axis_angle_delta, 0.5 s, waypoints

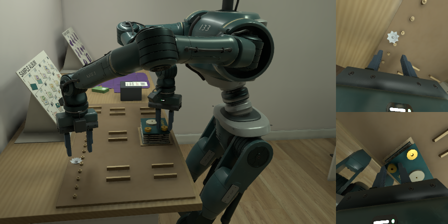R 243 47 75, 0 1 -100, 90 -44 0, 33. L 529 198 74, 0 0 -100, -95 -32 0, 50. Base. Camera 414 1057 527, -17 -92 -36, -99 17 3

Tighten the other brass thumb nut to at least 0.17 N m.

right position: 0.0 0.1 0.0; rotation: 0.00 -0.01 1.00 29.1; gripper: 1.5
base: 0.0 0.0 0.0
